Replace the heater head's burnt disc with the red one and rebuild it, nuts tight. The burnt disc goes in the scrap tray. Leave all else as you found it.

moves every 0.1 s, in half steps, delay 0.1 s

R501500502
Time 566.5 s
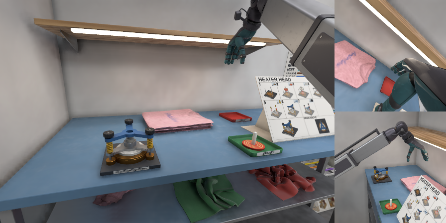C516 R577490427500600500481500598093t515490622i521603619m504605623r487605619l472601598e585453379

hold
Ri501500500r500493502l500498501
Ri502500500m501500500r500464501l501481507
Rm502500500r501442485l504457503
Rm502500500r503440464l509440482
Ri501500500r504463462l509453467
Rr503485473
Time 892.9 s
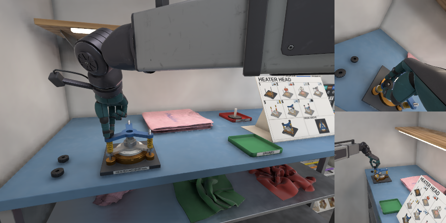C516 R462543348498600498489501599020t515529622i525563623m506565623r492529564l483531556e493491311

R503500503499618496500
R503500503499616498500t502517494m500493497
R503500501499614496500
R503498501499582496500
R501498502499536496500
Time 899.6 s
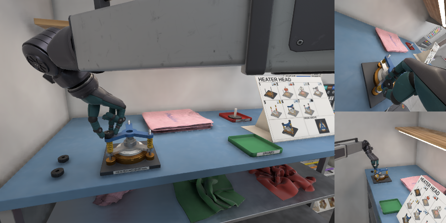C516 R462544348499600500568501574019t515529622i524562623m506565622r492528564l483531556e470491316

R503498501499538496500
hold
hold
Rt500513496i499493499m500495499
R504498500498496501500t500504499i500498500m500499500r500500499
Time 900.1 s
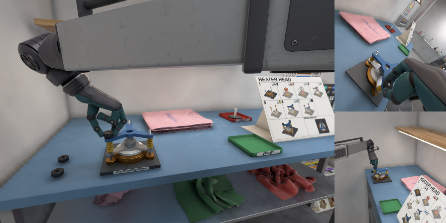C516 R462544348500600500590500543019t515529622i524562623m506565622r492528564l483531556e462491323

Rt500499500i500501500m500501500r500500499
R502498499500496500500r499500500
Ri500501500r499500500
R501500502501490502500t500500499i500501500m500502500r500500499
R501498502501452502500t499497500i499503500m500504500r500500499
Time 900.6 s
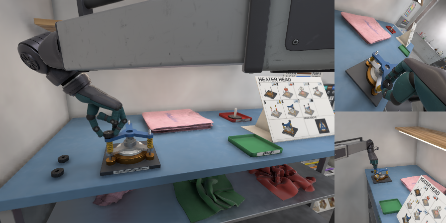C516 R462543348500600500589500545023t515527622i524564623m506566622r492528565l483531556e462491323

R501496502500410500500t499495500i499509500m500506500r500500503l500500502
R503496501500388500500i500507500r500501506l500499506
R503498501501384502500t500499500m500502501r500501506l500500509
R502498499501384502500r499502508l499501510
R500498500501384502500m501499500
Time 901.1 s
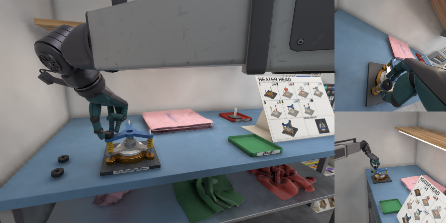C516 R462543348500600499523501597034t515522622i524572623m506572623r492529571l483531563e480491312

R503500501501384502500t500501500r499502504l500501506
R503500501501384504500r500501502l500501502
R503498501500386504500i500499500l500501502
R503498503500388504500
R504498505500390504500
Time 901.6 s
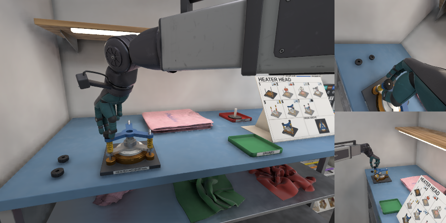C516 R462543347502600499426502567033t515523622i524572623m507571623r491531578l482532569e505491317

R504498505500390504500
R501498504499388503500
R501498504499386503500
R502498506499384503500
R502498506497384503500
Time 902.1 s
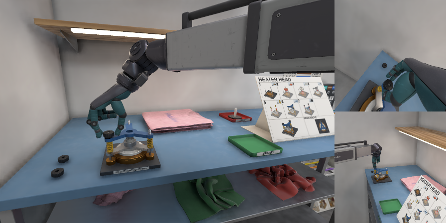C516 R462543347501600501404501471032t515524622i524571623m507571623r491531578l482532570e508491340

R502498506496384501500
R502498506497384499500
R501500504499384498500
R501502504497388499500
R501500504497422499500
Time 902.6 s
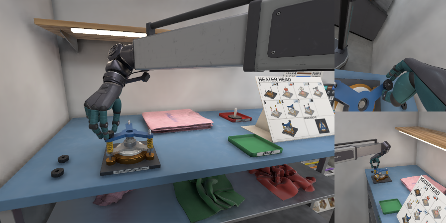C516 R463543347499600501480501402032t515524622i524571623m507571623r491531578l482532570e487491359

hold
hold
R501500502500498500500
R501500502
hold
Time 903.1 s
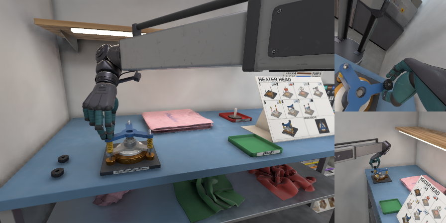C516 R463543347500600500505500400032t515524622i524571623m507571623r491531578l482532570e478491360

Rt500501500i500497500m500499500
Rt500505500i500493500m500496500
Rt500505500i500493500m500496500
Rt500505500m500496500
Rt500501499m499500500
Rt501508497i499494499m500497499r500500498l501500500
